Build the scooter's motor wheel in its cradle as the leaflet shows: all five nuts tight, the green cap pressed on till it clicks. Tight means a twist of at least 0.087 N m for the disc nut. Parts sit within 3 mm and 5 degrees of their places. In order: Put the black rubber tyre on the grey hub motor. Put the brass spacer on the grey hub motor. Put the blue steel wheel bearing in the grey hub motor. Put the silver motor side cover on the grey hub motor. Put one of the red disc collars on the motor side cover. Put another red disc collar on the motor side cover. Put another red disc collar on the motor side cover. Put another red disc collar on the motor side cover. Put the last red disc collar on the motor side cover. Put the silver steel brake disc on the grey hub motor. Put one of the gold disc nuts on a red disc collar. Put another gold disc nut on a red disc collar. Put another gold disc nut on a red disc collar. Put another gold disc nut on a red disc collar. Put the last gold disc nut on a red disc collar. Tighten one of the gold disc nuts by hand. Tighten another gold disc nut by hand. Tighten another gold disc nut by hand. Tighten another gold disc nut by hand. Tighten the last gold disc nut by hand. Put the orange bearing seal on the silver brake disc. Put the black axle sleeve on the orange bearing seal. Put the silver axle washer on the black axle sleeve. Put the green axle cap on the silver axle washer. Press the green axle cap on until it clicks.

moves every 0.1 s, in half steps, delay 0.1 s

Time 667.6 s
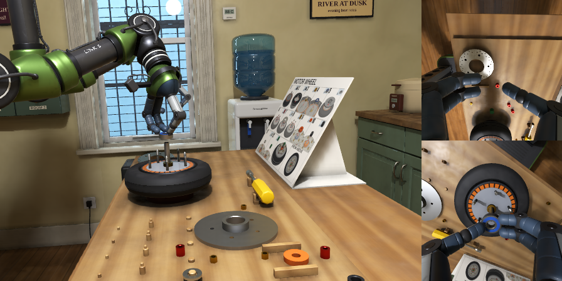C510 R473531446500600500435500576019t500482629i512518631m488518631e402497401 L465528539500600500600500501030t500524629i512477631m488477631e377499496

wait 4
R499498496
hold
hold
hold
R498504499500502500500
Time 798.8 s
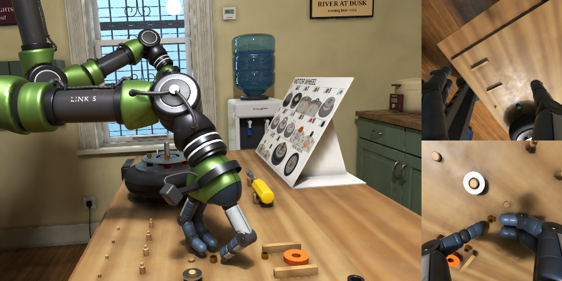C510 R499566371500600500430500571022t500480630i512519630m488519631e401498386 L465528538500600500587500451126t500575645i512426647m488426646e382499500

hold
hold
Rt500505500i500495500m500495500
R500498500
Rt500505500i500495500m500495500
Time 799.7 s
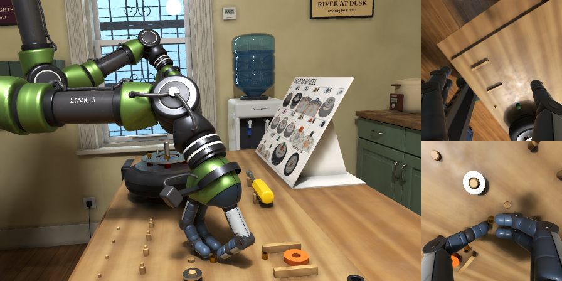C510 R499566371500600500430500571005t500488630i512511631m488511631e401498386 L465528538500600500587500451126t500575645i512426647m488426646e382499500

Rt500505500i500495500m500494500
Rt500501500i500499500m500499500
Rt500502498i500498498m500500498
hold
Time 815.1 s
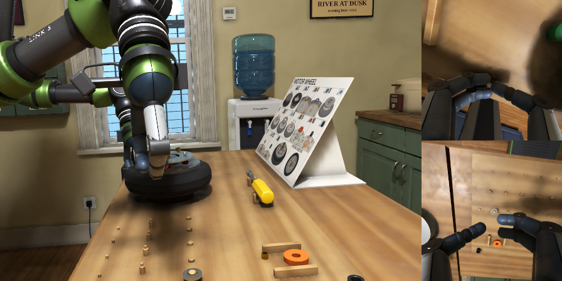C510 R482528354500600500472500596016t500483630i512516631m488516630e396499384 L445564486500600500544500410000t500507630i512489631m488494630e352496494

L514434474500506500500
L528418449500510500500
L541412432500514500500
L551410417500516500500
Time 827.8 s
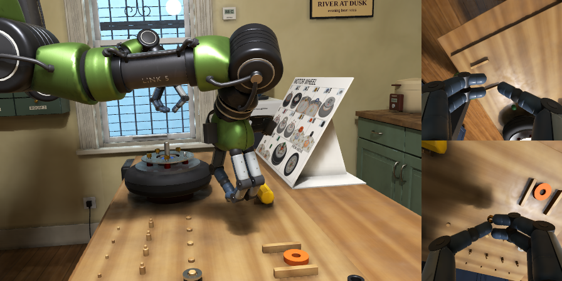C510 R505548395503600500550498413000t500492630i512510631m488506630e425491384 L465528539500600500591500459016t500517629i512484631m488485631e382499499

R438450623503506503500
R440454622502506508500
R441456624502506508500
R439458625501506506500
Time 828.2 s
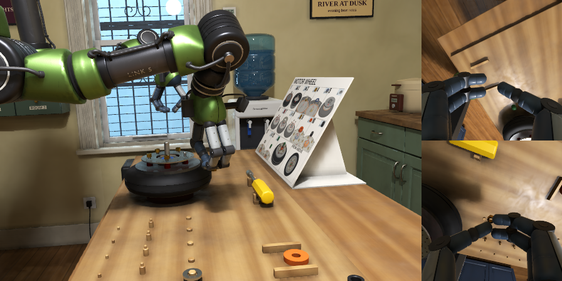C510 R496540415501600500547500412000t500492630i512510631m488506630e418494390 L465528539500600500591500459016t500517629i512484631m488485631e382499499

R438462623
R438466621502504501500
R446476606502504500500
R456486587502504500500
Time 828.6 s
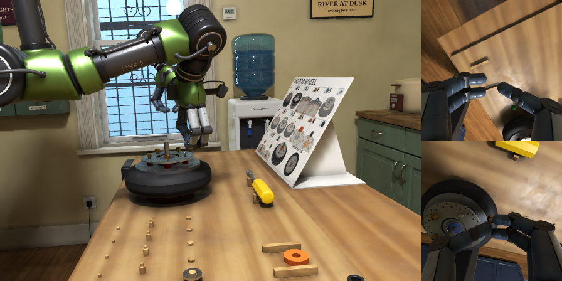C510 R486535435500600500545500411000t500492630i512510631m488506630e413495394 L465528539500600500591500459016t500517629i512484631m488485631e382499499

R470500559
R480510536
R489512515t500502499
hold
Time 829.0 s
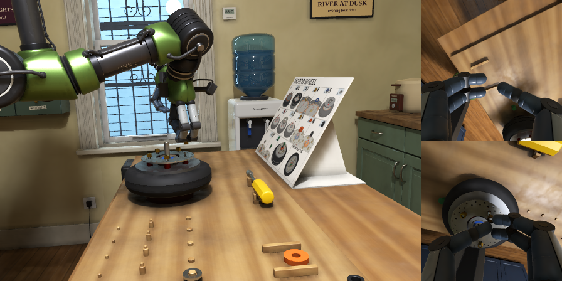C510 R482535443500600500544500410000t500492630i512510631m488506630e411496396 L465528539500600500591500459016t500517629i512484631m488485631e382499499

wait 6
R497498497
hold
hold
hold
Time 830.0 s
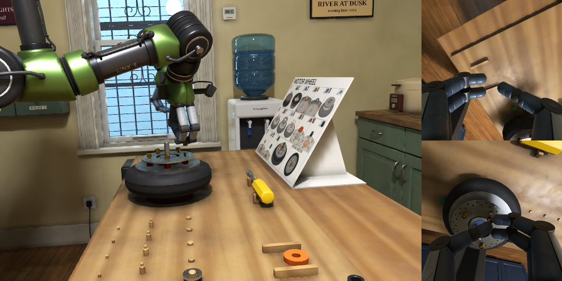C510 R482536443500600501544501410000t500492630i512510631m488506630e411496395 L465528539500600500591500459016t500517629i512484631m488485631e382499499

R500504498
R498508499498502500500
R498512499
R498512499
R498512499
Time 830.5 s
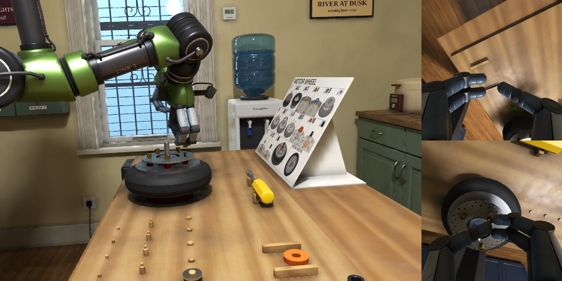C510 R482537443500600500543500410000t500492630i512510631m488506630e410496395 L465528539500600500591500459016t500517629i512484631m488485631e382499499

R498512499
R498510499
R498510499
hold
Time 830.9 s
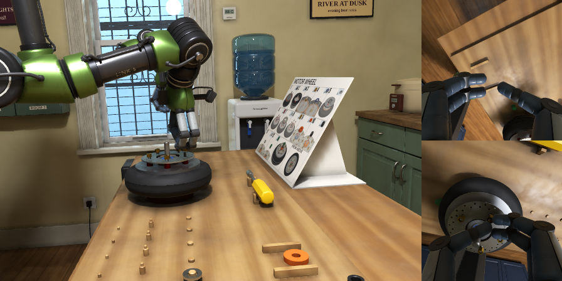C510 R482539443500600500543500410000t500492630i512510631m488506630e410496395 L465528539500600500591500459016t500517629i512484631m488485631e382499499

hold
hold
hold
R498502499
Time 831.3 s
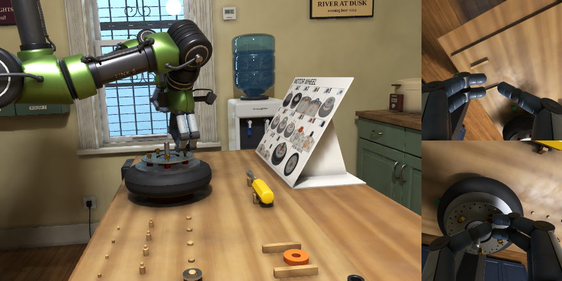C510 R482540443500600500543500410000t500492630i512510631m488506630e410496395 L465528539500600500591500459016t500517629i512484631m488485631e382499499

R500504498
R500506498
R500506498
hold
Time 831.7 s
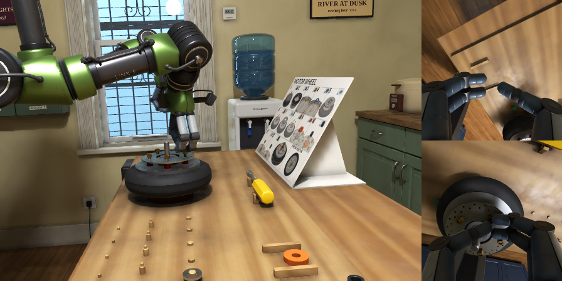C510 R482541443500600500543500410000t500492630i512508630m488506630e410496395 L465528539500600500591500459016t500517629i512484631m488485631e382499499

Rt500503498i500499500
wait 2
Rt500501499i500501500m500501500
Rt500497500i500505501m500505501
Rt500492500i500508501m500509501
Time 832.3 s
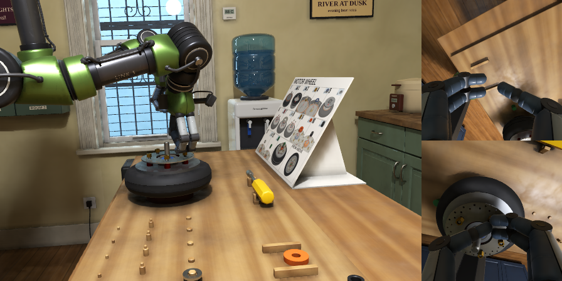C510 R482541443500600500543500410000t500492629i512507629m488507630e410496395 L465528539500600500591500459016t500517629i512484631m488485631e382499499

Rt500491500i500509501m500509500
Ri500508501m500506500
Rt500497500
Ri500501500 L498498499
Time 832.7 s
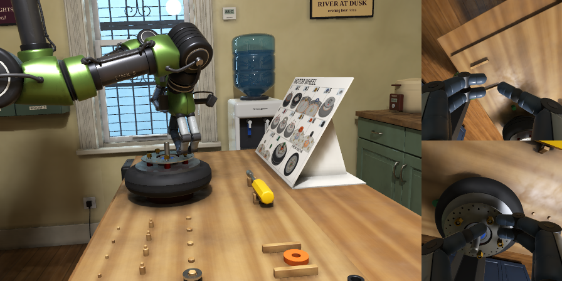C510 R482541443500600500543500410016t500483629i512516630m488516630e410496395 L465528539500600500591500459016t500517629i512484631m488485631e382499499

hold
R498492499500502500500
R498480499500506500500
R498470499500514500500
R498466499500526500500
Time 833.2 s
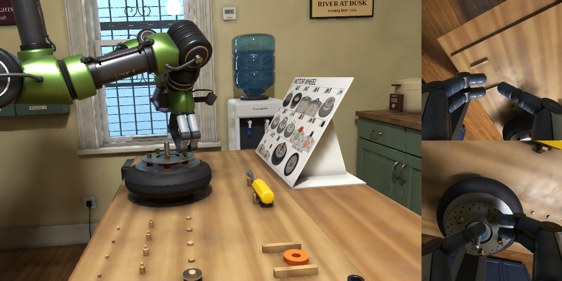C510 R482539443500600500540500408016t500483629i512516630m488516630e410496395 L465528539500600500591500459016t500517629i512484631m488485631e382499499

R498468499500536500500
R498470499500542500500
R498472499500544500500
R498472499500544500500
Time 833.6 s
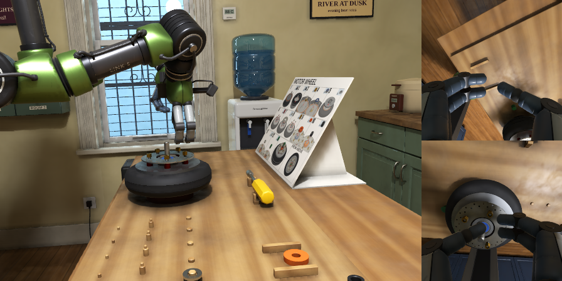C510 R482534443500600500520500402016t500483629i512516630m488516630e407497394 L465528539500600500591500459016t500517629i512484631m488485631e382499499

R498472500500544500500
R498472499500542500500
R498476500500536500500
hold
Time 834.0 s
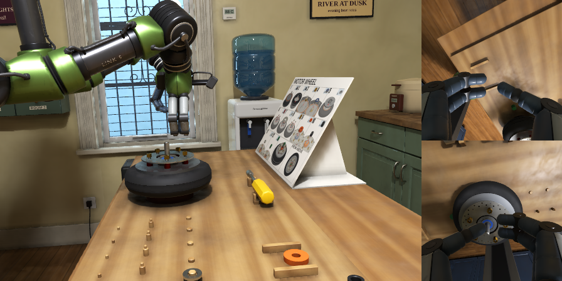C510 R482530443499600500496500400016t500483629i512516630m488516630e405497393 L465528539500600500591500459016t500517629i512484631m488485631e382499499

hold
hold
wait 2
R497500497 L498500499
Re495488497 Le498488499
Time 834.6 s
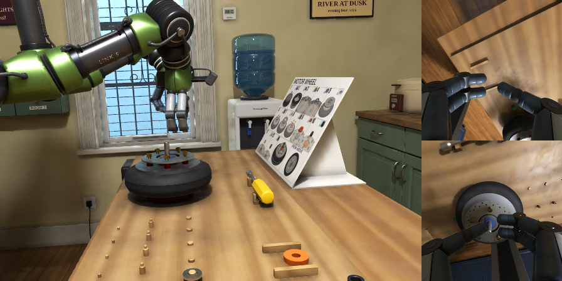C510 R482529443499600500492500400016t500483629i512516630m488516630e404497393 L465528539500600500591500459016t500517629i512484631m488485631e382499499

Re493476498 Le495476495
R500500498e491464496 Le492464494
Re491458496 Le490458494
Re491456496 Le490454494
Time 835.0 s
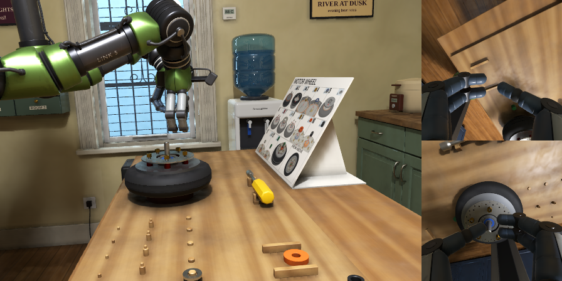C510 R482529443499600500492500400016t500483629i512516630m488516630e403493393 L465528539500600500591500459016t500517629i512484631m488485631e381494498

R498500499e491454496 Le490452494
Re491456496 Le492454494
R498498499e493460498 Le495460495
Re495468497 L498498499e495468497
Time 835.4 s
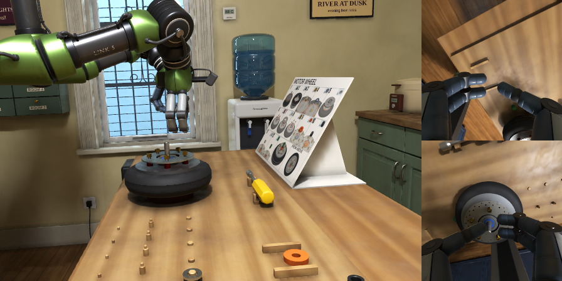C510 R482529443499600500492500400016t500483629i512516630m488516630e402486392 L465528539500600500591500459016t500517629i512484631m488485631e379487497

L500496498e498478499
hold
hold
L498498499
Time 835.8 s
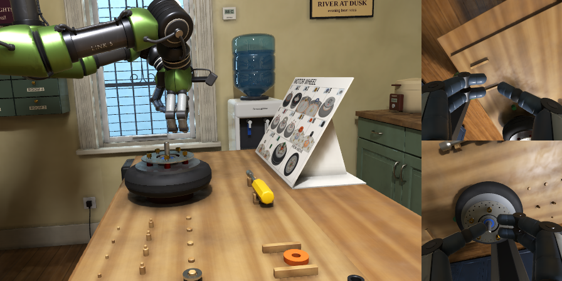C510 R482529443499600500492500400016t500483629i512516630m488516630e402483392 L465528539500600500591500459016t500517629i512484631m488485631e379484497

hold
hold
R487498499501484498500
R475500498501470498500
R467502498501456496500
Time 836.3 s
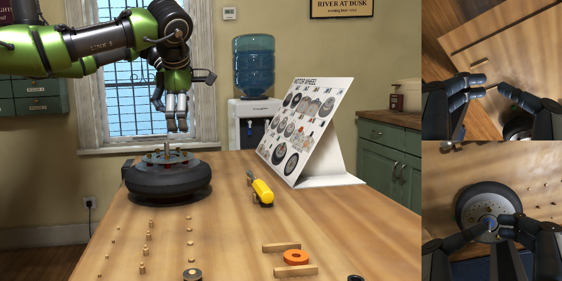C510 R481529443500600500498500400016t500483629i512516630m488516630e401483392 L465528539500600500591500459016t500517629i512484631m488485631e379484497

R463502499501452496500
R463504499501450496500
R463504499501450498500
R464506497501450498500
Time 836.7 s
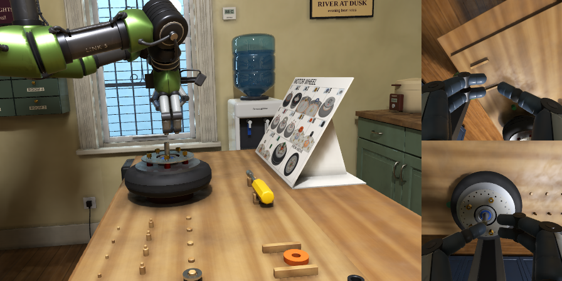C510 R475530443503600501526500403016t500483629i512516630m488516630e399483391 L465528539500600500591500459016t500517629i512484631m488485631e379484497

R464506497500450498500
R464508497500450498500
R464510497499450496500
R467512498499450496500
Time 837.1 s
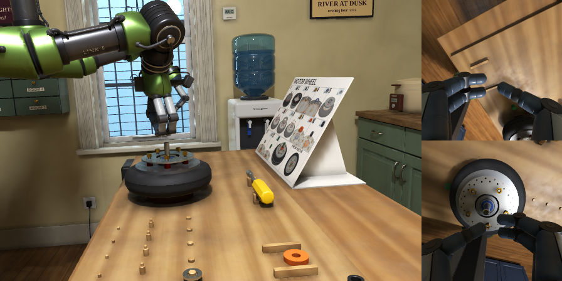C510 R470531442504600502552499414016t500483629i512516630m488516630e398483391 L465528539500600500591500459016t500517629i512484631m488485631e379484497

R467514498499450496500
R468516498499450496500
R470520497499450496500
R477522498499452496500
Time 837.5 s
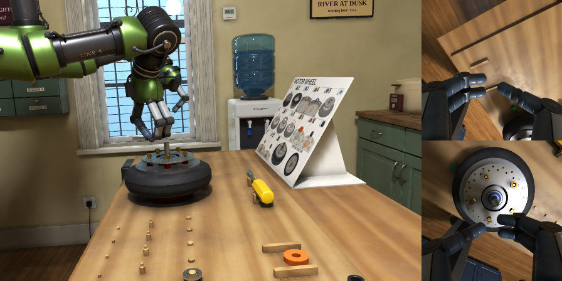C510 R465534442506600502574497432016t500483629i512516630m488516630e397484391 L465528539500600500591500459016t500517629i512484631m488485631e379484497

R483524498499456496500
R489518499500468498500
R494510500
hold
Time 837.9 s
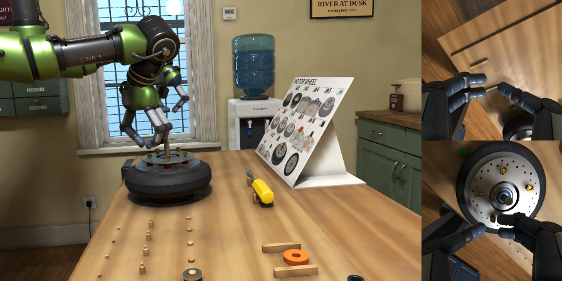C510 R463537442507600503586496448016t500483629i512516630m488516630e397484391 L465528539500600500591500459016t500517629i512484631m488485631e379484497

hold
hold
R500508498496500507500
R500518498493500514500t500502499i500499499m500498499
R500522498493500514500t500502500i500498500m500498500
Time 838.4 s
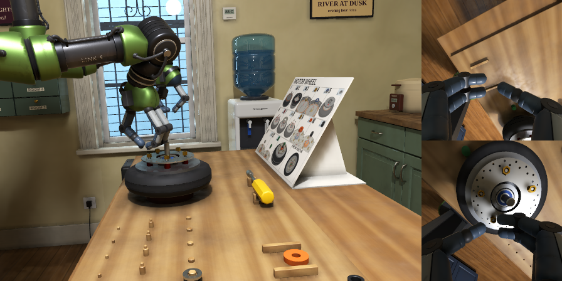C510 R463538442505600502586497449016t500483629i512516630m488516630e399483392 L465528539500600500591500459016t500517629i512484631m488485631e379484497

R500522500t500502499m500498499
R498520499t500504498i500497499m500497499
R498516499t500501500i500499500m500499500
R498510499t500499502i500500501m500500501 L498498499
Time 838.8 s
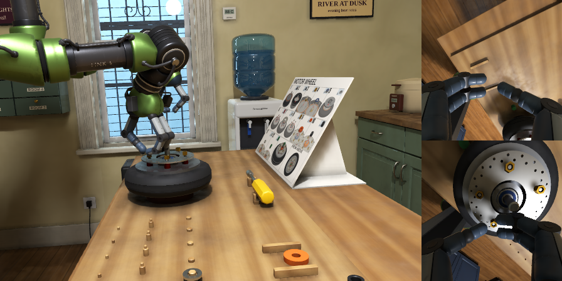C510 R463542442500600500586500449010t500486628i512513630m488513630e401483394 L465528539500600500591500459016t500517629i512484631m488485631e379484497

Rt500498502m500501501
hold
hold
R500502498t500504500i500496500m500496500
R500502498t500505500i500495500m500495500
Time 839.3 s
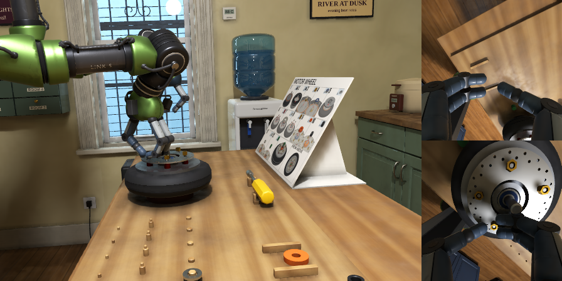C510 R463543442500600500586500449012t500485630i512514631m488514630e401483394 L465528539500600500591500459016t500517629i512484631m488485631e379484497

R500502498t500505500i500495500m500495500
R500502498t500505500i500495500m500495500
R500504498t500501500i500495500m500495500
R500504498500506500500t500501499i500499499m500500499
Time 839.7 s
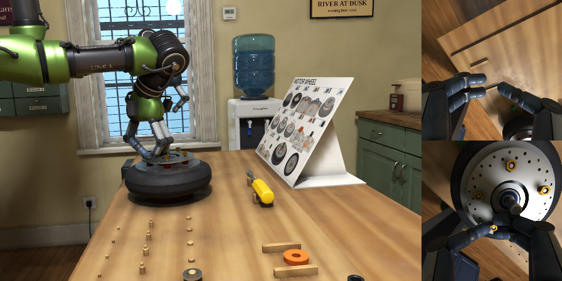C510 R463543442500600500586500449000t500490630i512508631m488508631e401483394 L465528539500600500591500459016t500517629i512484631m488485631e379484497

R500504498500546500500t500503498i500498498m500499499
R500504500500590500500t500506496i500496497m500497497
R502504500500628500500t500507496i500496497m500496497
R502502500500644500500m500496498
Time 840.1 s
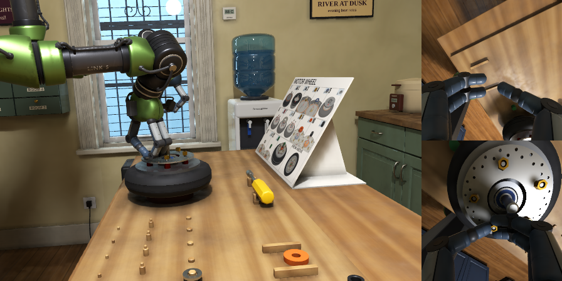C510 R463544442500600499569500427000t500492628i512506630m488507629e396484391 L465528539500600500591500459016t500517629i512484631m488485631e379484497

R503500497502650500500i500498499
R503500497501650498500i500497499
R503500495501648498500
R501500496501640498500
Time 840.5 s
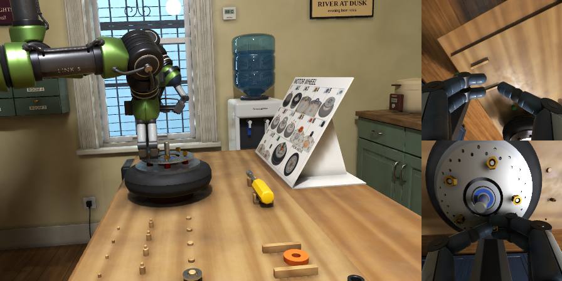C510 R464544443499600498493498400000t500492627i512505629m488506629e385484385 L465528539500600500591500459016t500517629i512484631m488485631e379484497

R501500496503602497500
R500500498503560497500
R499500496503524497500
hold
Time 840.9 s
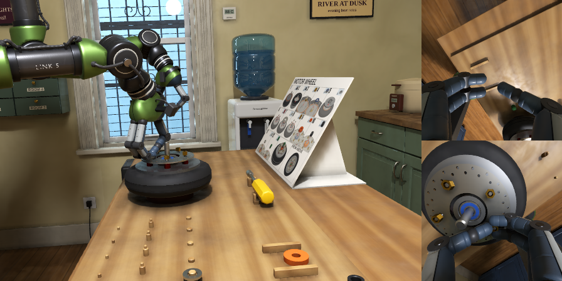C510 R464544443499600500443499418000t500493627i512504629m488506629e381484382 L465528539500600500591500459016t500517629i512484631m488485631e379484497

hold
R497500497
R497498497t500505498
R497494497t500501500i500502500m500500499
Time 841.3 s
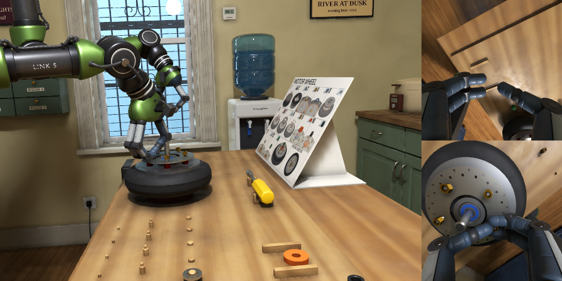C510 R464544443500600500441500419000t500493627i512504629m488506629e381484382 L465528539500600500591500459016t500517629i512484631m488485631e379484497

R497492497500482500500t500496501i500506501m500504501
R495494497500442500500t500494501i500508501m500506501
R495496497500402500500t500494501i500507501m500506501
R496498499500372500500
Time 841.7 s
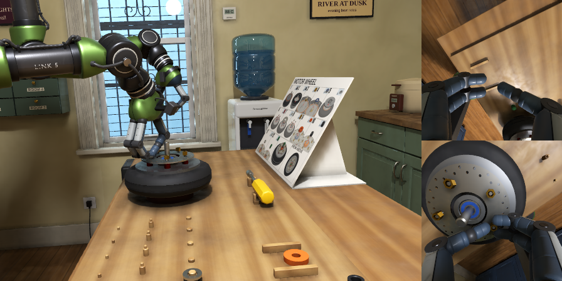C510 R464543442500600499463499407007t500487629i512511630m488512630e382484383 L465528539500600500591500459016t500517629i512484631m488485631e379484497

R496498501502358500500t500499500m500501500
R496498501502352500500
R496498501502352501500
R496498499500352502500
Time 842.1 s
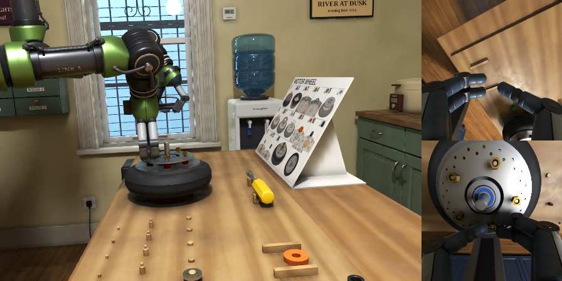C510 R463543442501600499541499409010t500486629i512513630m488513631e392484389 L465528539500600500591500459016t500517629i512484631m488485631e379484497

R495496497500364502500i500499500
R495496497501406504500
hold
R498498499499482502500
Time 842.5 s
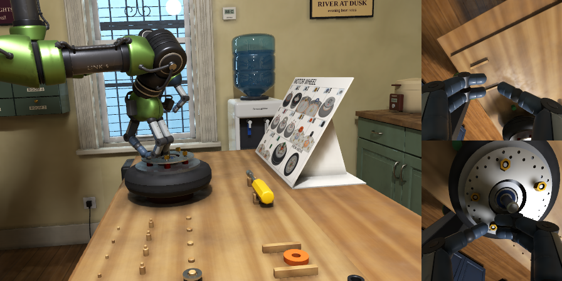C510 R463543442500600501585500448009t500486629i512512630m488513631e401483393 L465528539500600500591500459016t500517629i512484631m488485631e379484497

hold
hold
R498500499t500501500i500499500m500498500
R498502499t500504500i500495500m500495500
R498504499t500504500
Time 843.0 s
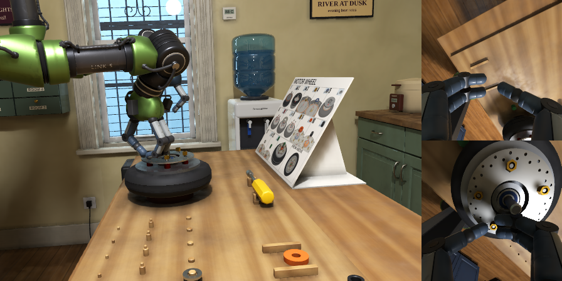C510 R463543442500600500586500450008t500487629i512512630m488512631e401483394 L465528539500600500591500459016t500517629i512484631m488485631e379484497

Rt500504500i500495500m500495500
R498504499t500499500i500495500m500495500
R500504498500508500500t500502499i500499499m500499499
R500504498500546500500t500504497i500498498m500497497
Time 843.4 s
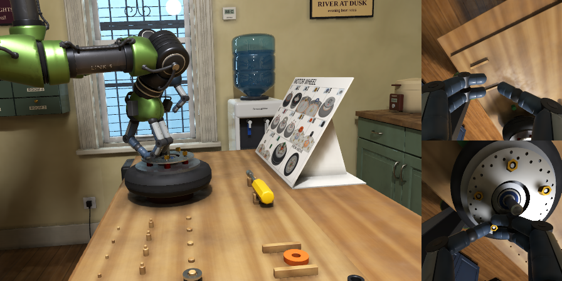C510 R463543442500600500586500449000t500490629i512506631m488507631e401483394 L465528539500600500591500459016t500517629i512484631m488485631e379484497

R500504500500592500500t500507496i500497497m500496496
R502502500500628498500
R502500500500644498500m500496498
R503500497502648500500
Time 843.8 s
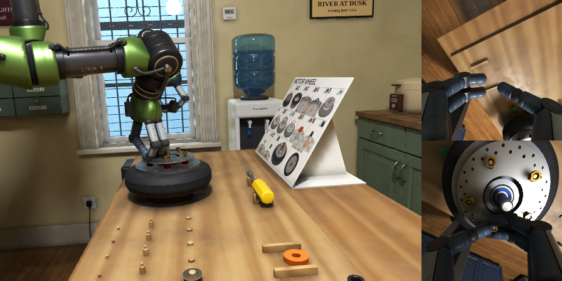C510 R463544442500600499553499415000t500492627i512505629m488506629e393484389 L465528539500600500591500459016t500517629i512484631m488485631e379484497

R503500497502650500500
R503500495501648498500i500497499
R503500495501642498500
R501498498503604495500
